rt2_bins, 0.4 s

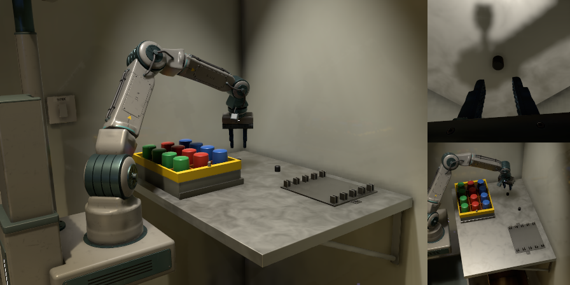R 628 206 78, 16 20 -97, -77 64 0, 36. Base. Camera -288 -1002 413, 54 81 -21, 83 -56 -3

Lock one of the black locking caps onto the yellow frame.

0 129 129 120 128 128 128 172 128 128 128
